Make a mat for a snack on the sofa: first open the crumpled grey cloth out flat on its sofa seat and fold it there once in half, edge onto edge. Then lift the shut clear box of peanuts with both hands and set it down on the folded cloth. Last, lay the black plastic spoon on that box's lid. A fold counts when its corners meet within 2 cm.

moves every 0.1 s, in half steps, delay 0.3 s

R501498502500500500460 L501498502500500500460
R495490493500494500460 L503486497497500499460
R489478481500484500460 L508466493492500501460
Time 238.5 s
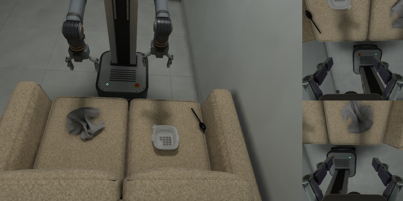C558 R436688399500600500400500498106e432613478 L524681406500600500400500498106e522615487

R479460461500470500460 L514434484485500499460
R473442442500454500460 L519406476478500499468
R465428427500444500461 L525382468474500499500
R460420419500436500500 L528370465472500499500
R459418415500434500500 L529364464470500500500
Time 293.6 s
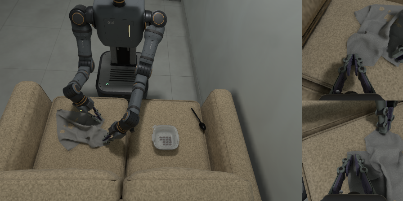C558 R448756367551583476459499409013e418743454 L462755332442579480468500595008e509713424

R496510601501498491500
R497510591502498493500
R495506574502498495500
R494486547
R490462519504500501500
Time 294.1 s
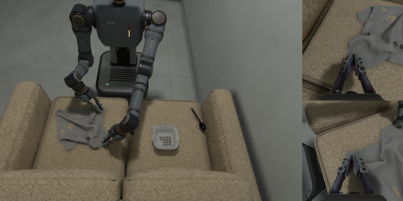C558 R447756385555579473458498409013e412748472 L462755330441579481468499595008e510708421

R479442476505510507500
R462430435505524513500
R446442398506538521500
R434456377505546526500
R430470366505552530500
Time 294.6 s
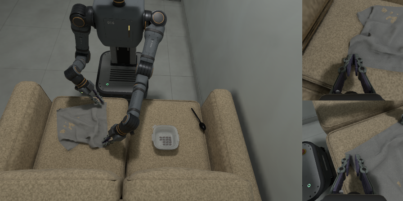C558 R446753393556578473458499409014e406748478 L462755330441578480468499595008e510708421

R426478361505554530500
R428486358506554530500
R428490358510556526500
R429496358518556519500
R430500359525560510500
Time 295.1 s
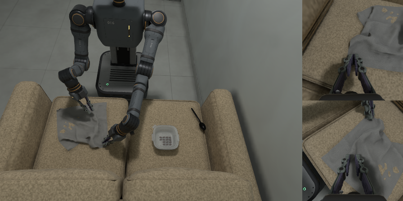C558 R434745371535586464436494424014e410744457 L462755330441579480468499595008e510708421

R433504361529560502500
R437506367528558501500
R447504389523548500500
R459504415517538500500
R475502447509524501500
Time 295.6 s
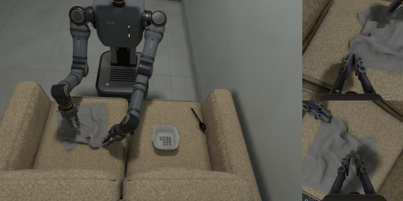C558 R421744345513594468413495450014e413730434 L462755330441579480468500595008e510709421

R485502471
hold
R499500496
hold
hold
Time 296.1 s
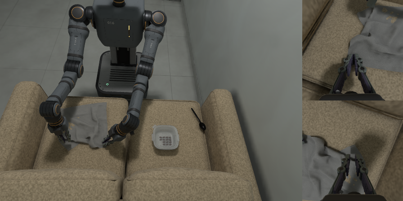C558 R413745329507597477404500472014e412713420 L462755330441579480468499595008e510709421

hold
hold
R502500499
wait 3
R501514497500502500500
R500530494500504500500
R501546491500506500500
R500554489500508500500
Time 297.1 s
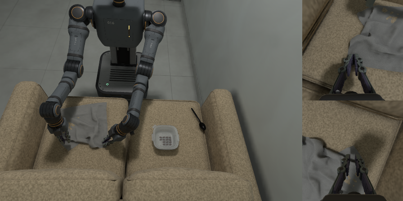C558 R413745328506597477404499473014e412713420 L462755330441579480468499595008e510709421

R500552489500508500500
R498546490500508500500
R493530486496512499500
R482516481491516499500
R470510475484526497500
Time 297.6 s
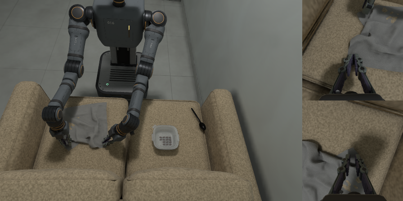C558 R413753327506597477403500476014e413713420 L462755330441579480468499595008e510709421

R456510467480534497500
R446508462478540497500
R440508462478542499500
R444510469483538500500
R453506476488532502500 L503506501
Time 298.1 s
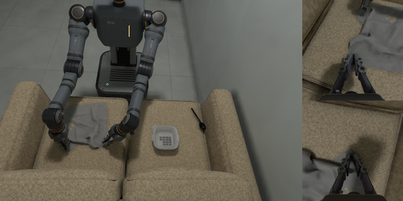C558 R410755323503595470401500488013e412713420 L462754330441578480468500595008e510708421

R470490487492520503500 L506486504
R484470497497510503515 L514460510499500496540
R495458504499492503500 L534426518495500493540
R503448508501478502500 L558400524490500489540
R506452506503464501500 L592404526485502482540
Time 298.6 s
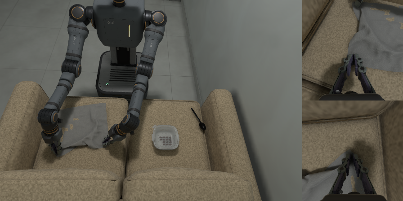C558 R401755317496592461401500510013e409713420 L462754330441578480467500595008e510709421

R508462505504458501500 L621424524479502476531
R506470504504460501500 L640442524476502470500
R506478504504468499500 L649450523473502467500
R503484503502480499500 L655456523473502465500
L656462520473504465500
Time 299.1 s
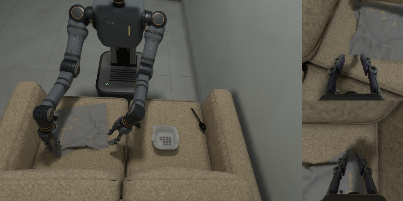C558 R401748318500592461400499498029e408712419 L474740333447581475468509594050e512716425

L660470519473504465500
R501498502500498500500 L659476517475504466500
L661486516492508473500
L661492516510512480500
L660500514527514486500
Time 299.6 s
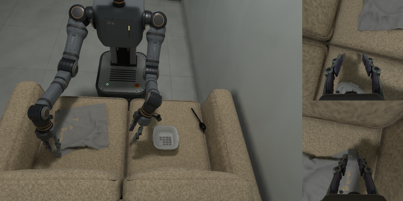C558 R402745318506593463401500483029e406709418 L502732336464585460473531591058e522724430

L660506514536514489500
L659512515539514490500
L658516513539514490500
L653520513539516490500
L646520511537514491500
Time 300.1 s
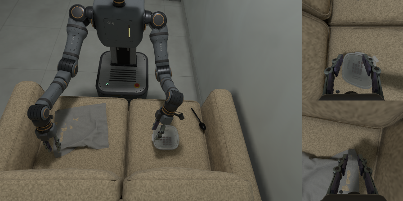C558 R402745318506593463401500483029e406709418 L531732338473590466485530594058e541720428

L623518511531512493500
L595514510523510494500
L558508509
L530502506507504495500
hold
